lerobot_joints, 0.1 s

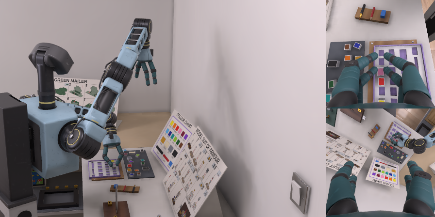R joints 142 -7 -125 33 -30 115 127, 472 -32 464, 0 0 -100, 0 100 0, 112, tips 19 -66 131, 19 66 131, -19 66 131, -19 -66 131. L joints 66 51 -80 107 104 -68 18, 399 80 47, -22 -53 -82, -87 49 -9, 11, tips 19 14 131, 19 -13 131, -19 -14 131, -19 14 131. Torso joints 644. Base. Camera -627 -1516 931, 60 73 -31, 78 -63 2
{"right_j1.pos": 141.9, "right_j2.pos": -6.9, "right_j3.pos": -124.6, "right_j4.pos": 32.6, "right_j5.pos": -30.2, "right_j6.pos": 115.2, "right_j7.pos": 126.7, "right_grip.pos": 100, "right_thumb_x.pos": 18.6, "right_thumb_y.pos": -65.9, "right_thumb_z.pos": 131.1, "right_index_x.pos": 18.6, "right_index_y.pos": 65.7, "right_index_z.pos": 131.2, "right_middle_x.pos": -18.6, "right_middle_y.pos": 65.7, "right_middle_z.pos": 131.2, "right_ring_x.pos": -18.6, "right_ring_y.pos": -65.8, "right_ring_z.pos": 131.2, "left_j1.pos": 65.8, "left_j2.pos": 50.7, "left_j3.pos": -79.5, "left_j4.pos": 107.0, "left_j5.pos": 103.9, "left_j6.pos": -68.4, "left_j7.pos": 17.6, "left_grip.pos": 10, "left_thumb_x.pos": 18.6, "left_thumb_y.pos": 13.8, "left_thumb_z.pos": 131.4, "left_index_x.pos": 18.6, "left_index_y.pos": -13.2, "left_index_z.pos": 131.3, "left_middle_x.pos": -18.6, "left_middle_y.pos": -14.3, "left_middle_z.pos": 131.1, "left_ring_x.pos": -18.6, "left_ring_y.pos": 14.2, "left_ring_z.pos": 131.0, "t1.pos": 643.9, "forward.pos": 0.0, "left.pos": 0.0, "turn_left.pos": 0.0}

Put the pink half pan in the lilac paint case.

{"right_j1.pos": 141.9, "right_j2.pos": -6.9, "right_j3.pos": -124.6, "right_j4.pos": 32.6, "right_j5.pos": -30.2, "right_j6.pos": 115.3, "right_j7.pos": 126.7, "right_grip.pos": 100, "right_thumb_x.pos": 18.6, "right_thumb_y.pos": -65.8, "right_thumb_z.pos": 131.2, "right_index_x.pos": 18.6, "right_index_y.pos": 65.7, "right_index_z.pos": 131.2, "right_middle_x.pos": -18.6, "right_middle_y.pos": 65.7, "right_middle_z.pos": 131.2, "right_ring_x.pos": -18.6, "right_ring_y.pos": -65.7, "right_ring_z.pos": 131.2, "left_j1.pos": 65.3, "left_j2.pos": 50.3, "left_j3.pos": -79.8, "left_j4.pos": 106.3, "left_j5.pos": 103.8, "left_j6.pos": -68.3, "left_j7.pos": 16.5, "left_grip.pos": 10, "left_thumb_x.pos": 18.6, "left_thumb_y.pos": 13.9, "left_thumb_z.pos": 131.4, "left_index_x.pos": 18.6, "left_index_y.pos": -13.5, "left_index_z.pos": 131.4, "left_middle_x.pos": -18.6, "left_middle_y.pos": -8.3, "left_middle_z.pos": 129.1, "left_ring_x.pos": -18.6, "left_ring_y.pos": 8.3, "left_ring_z.pos": 129.0, "t1.pos": 643.8, "forward.pos": -0.1, "left.pos": 0.1, "turn_left.pos": 0.0}
